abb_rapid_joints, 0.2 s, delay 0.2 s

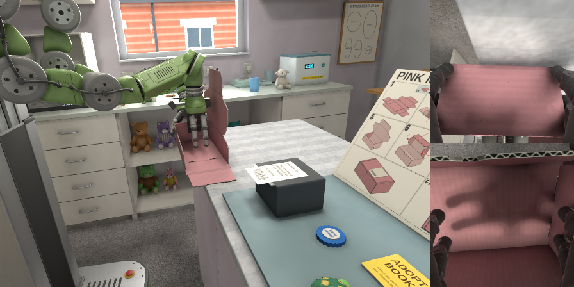R joints -31 5 56 44 50 -129 -16, 495 69 897, 0 6 -100, -7 100 6, 126, tips 19 -73 147, 18 72 147, -18 72 147, -18 -73 147. L joints 19 -16 61 50 91 -130 -139, 483 157 880, 7 -69 -72, 100 10 0, 110, tips 18 63 148, 18 -63 148, -18 -81 142, -18 78 143. Torso joints 737. Base. Camera 441 -850 1208, 12 93 -35, 99 -14 -5
T_ROB_R: MoveAbsJ [-31.1,4.9,56.0,44.0,49.8,-129.3,-15.7], vmax, fine, tool0;
T_ROB_R: g_MoveTo 126.1;
T_ROB_R: Set_thumb [18.6,-72.7,146.9];
T_ROB_R: Set_index [18.4,71.6,147.2];
T_ROB_R: Set_middle [-18.4,72.2,147.0];
T_ROB_R: Set_ring [-18.4,-73.1,146.9];
T_ROB_L: MoveAbsJ [19.0,-16.0,61.2,50.5,90.6,-129.6,-139.0], vmax, fine, tool0;
T_ROB_L: g_MoveTo 110.1;
T_ROB_L: Set_thumb [18.3,62.6,148.2];
T_ROB_L: Set_index [18.4,-63.4,148.0];
T_ROB_L: Set_middle [-18.4,-80.6,142.0];
T_ROB_L: Set_ring [-18.4,78.5,143.4];
Set_torso [737.0];
Set_base [0.0,0.0,0.0];

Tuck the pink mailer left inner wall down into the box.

T_ROB_R: MoveAbsJ [-32.7,7.0,54.8,42.5,49.7,-128.4,-16.0], vmax, fine, tool0;
T_ROB_R: Set_index [18.4,78.2,144.5];
T_ROB_R: Set_middle [-18.4,76.4,145.5];
T_ROB_R: Set_ring [-18.4,-73.0,147.0];
T_ROB_L: MoveAbsJ [21.2,-16.7,61.7,50.6,91.2,-130.7,-139.0], vmax, fine, tool0;
T_ROB_L: g_MoveTo 94.9;
T_ROB_L: Set_thumb [18.5,58.1,149.0];
T_ROB_L: Set_index [18.4,-52.1,149.9];
T_ROB_L: Set_middle [-18.4,-71.4,145.8];
T_ROB_L: Set_ring [-18.4,66.1,148.3];
Set_base [0.0,-0.1,0.0];
